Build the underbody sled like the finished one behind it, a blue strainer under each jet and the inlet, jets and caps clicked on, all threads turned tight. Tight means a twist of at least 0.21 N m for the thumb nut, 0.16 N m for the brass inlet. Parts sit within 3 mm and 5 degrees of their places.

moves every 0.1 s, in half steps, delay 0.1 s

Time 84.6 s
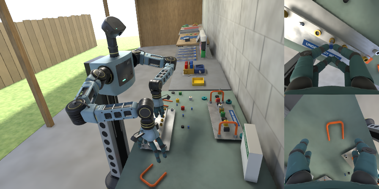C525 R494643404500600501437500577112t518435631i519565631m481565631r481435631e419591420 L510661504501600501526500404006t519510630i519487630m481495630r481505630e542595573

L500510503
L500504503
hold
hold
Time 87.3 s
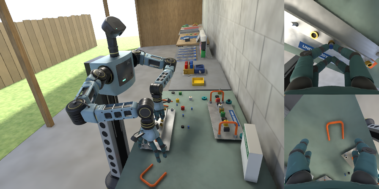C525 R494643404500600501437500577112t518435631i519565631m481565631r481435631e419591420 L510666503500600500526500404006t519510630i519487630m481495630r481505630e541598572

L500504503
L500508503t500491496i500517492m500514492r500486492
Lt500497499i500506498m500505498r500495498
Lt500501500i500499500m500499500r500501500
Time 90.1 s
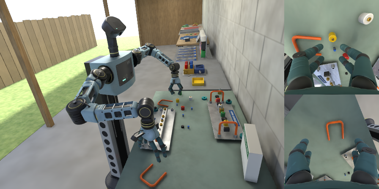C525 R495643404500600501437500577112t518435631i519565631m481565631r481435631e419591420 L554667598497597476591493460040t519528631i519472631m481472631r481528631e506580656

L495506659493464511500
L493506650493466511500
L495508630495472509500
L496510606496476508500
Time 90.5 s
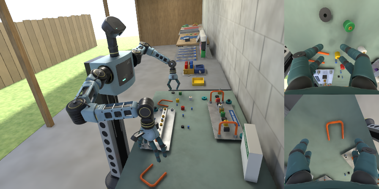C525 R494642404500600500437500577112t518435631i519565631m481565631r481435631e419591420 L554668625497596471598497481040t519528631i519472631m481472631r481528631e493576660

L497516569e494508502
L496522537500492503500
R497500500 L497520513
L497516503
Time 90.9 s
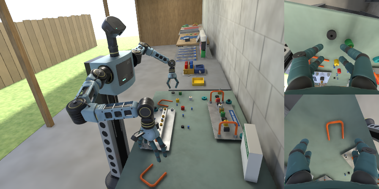C525 R495642404500600500437500577112t518435631i519565631m481565631r481435631e419591420 L554671637497595469599500489040t519528631i519472631m481472631r481528631e491577661

L499508498
L499504498
hold
L498500501
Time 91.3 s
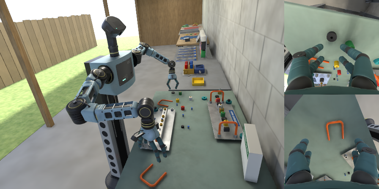C525 R495643404500600500437500577112t518435631i519565631m481565631r481435631e419591420 L554673637497595469599500490040t519528631i519472631m481472631r481528631e493577660

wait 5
L497500497
hold
hold
L497498500
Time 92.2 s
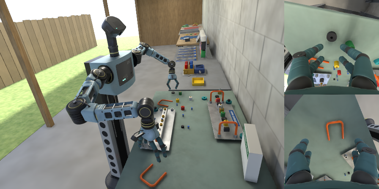C525 R495643404500600500437500577112t518435631i519565631m481565631r481435631e419591420 L554673636497595469599500490040t519528631i519472631m481472631r481528631e493577660

hold
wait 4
L497514500
L497530500
L497546500
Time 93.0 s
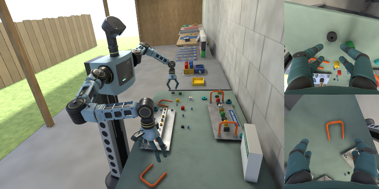C525 R494643404500600500437500577112t518435631i519565631m481565631r481435631e419591420 L554674636497595469599500490040t519528631i519472631m481472631r481528631e493577660

L498550501
L498546501
L498536501t500494500i500506500m500506500r500494500
L497520500t500488500i500512500m500512500r500488500
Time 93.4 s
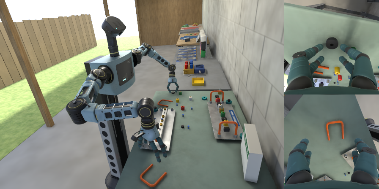C525 R495643404500600500437500577112t518435631i519565631m481565631r481435631e419591420 L554682636496595469599500489040t519528631i519472631m481472631r481528631e498579659

L497508500t500488500i500512500m500512500r500488500
Lt500498499i500503499m500503499r500497499
Lt500493497i500514495m500510496r500490496
Lt500485493i500525489m500520490r500480490
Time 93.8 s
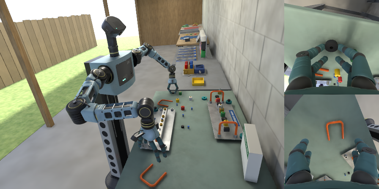C525 R494643404500600500437500577112t518435631i519565631m481565631r481435631e419591420 L554684636497595469599500490027t519521631i519478631m481482631r481518631e499580659

Lt500481492i500529486m500524488r500476488
Lm500516491r500484491
Lt500480492i500531485m500514493r500486493
hold
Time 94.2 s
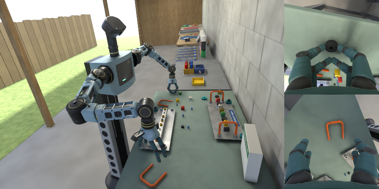C525 R495643404500600500437500577112t518435631i519565631m481565631r481435631e419591420 L554684636497595469599500490024t519519630i519479631m481495625r481506625e499580659

L497496500
L497486500
L498472501
L500446500
L498424501
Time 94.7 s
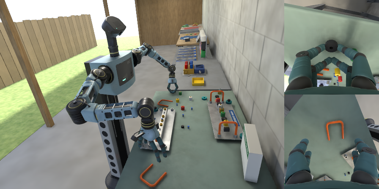C525 R495643404500600500437500577112t518435631i519565631m481565631r481435631e419591420 L554682636497595469599500490023t519519630i519479631m481495626r481505626e498579659

L497414500e452486511
L497422500
L499440498
L499460498
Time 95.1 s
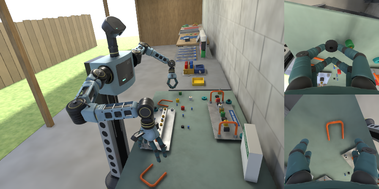C525 R494643404500600500437500577112t518435631i519565631m481565631r481435631e419591420 L554669636497595470599500490023t519519630i519479631m481495626r481505626e491577661

L500478500
hold
hold
hold
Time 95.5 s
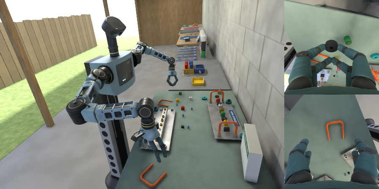C525 R495643404500600500437500577112t518435631i519565631m481565631r481435631e419591420 L554664636497595469599500490023t519519630i519479631m481495626r481505626e488576661

L497500500 B500500499
B499501492
B498504477
B496507460
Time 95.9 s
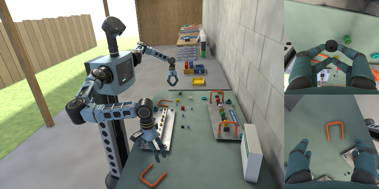C525 R492643404500600500438500578112t518435631i519565631m481565631r481435631e418591420 L555664635496595469599500488023t519519630i519479631m481495626r481505626e489576661

B495509446
B494511436
B494512430
B494513428
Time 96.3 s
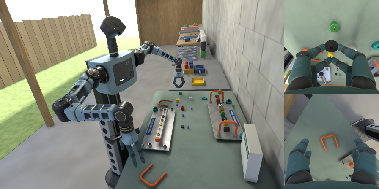C525 R468643401500600500451500587112t518435631i519565631m481565631r481435631e400591428 L567664619491595470596500472023t519519630i519479631m481495626r481505626e505576656

B494512430
B494511437
B495509448
B497507462
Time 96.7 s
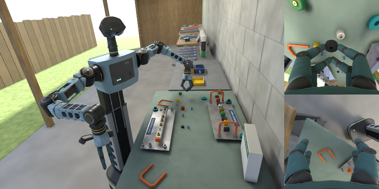C525 R440643403501600500469500595112t518435631i519565631m481565631r481435631e377591443 L579664598486595473589500454023t519519630i519479631m481495626r481505626e525576646

B498504477
hold
hold
hold
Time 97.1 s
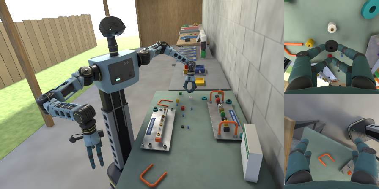C525 R431643405501600500475500597112t518435631i519565631m481565631r481435631e369591450 L582664591484595474586500449023t519519630i519479631m481495626r481505626e533576641

Lt500481493i500532484
hold
hold
L497482500
L494466489500498500500
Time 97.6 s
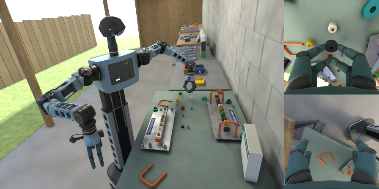C525 R431643405501600500474500597112t518435631i519565631m481565631r481435631e369591450 L581664591484595473586500449023t519519630i519479631m481495626r481505626e532576641

L478460454500492500500
L459468415502486499500
L441482378502480499500
L433490358502478499500e534508478
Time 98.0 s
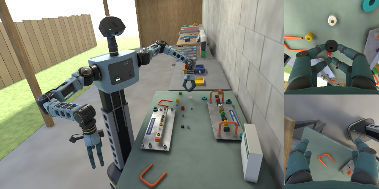C525 R431642405500600500474500597112t518435631i519565631m481565631r481435631e369591450 L579659585486595473588500453023t519519630i519479631m481495626r481505626e531574642

L430496351500476500500e547516466
L427496350500474500500e557526459
L422496354498474501500
L418496355498474501500
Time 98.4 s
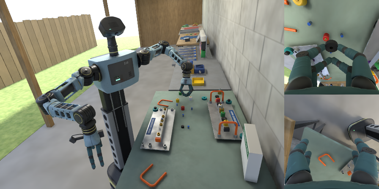C525 R431643405500600500474500597112t518435631i519565631m481565631r481435631e369591450 L567658560490596473594500465023t519519630i519479631m481495626r481505626e538576637

L412496357498474501500
L409498360500474500500
L406496363499474498500
L401498366497474500500
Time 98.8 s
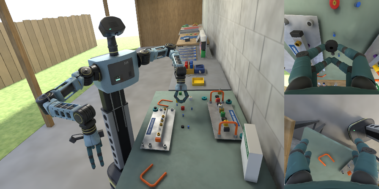C525 R431643405500600500474500597112t518435631i519565631m481565631r481435631e369591450 L553658535494596472598500480023t519519630i519479631m481495626r481505626e551582623

L400496368497474500500
L398496369497474500500e541546338
L397496370497474500500e523542326
L398496369497474500500e504536321
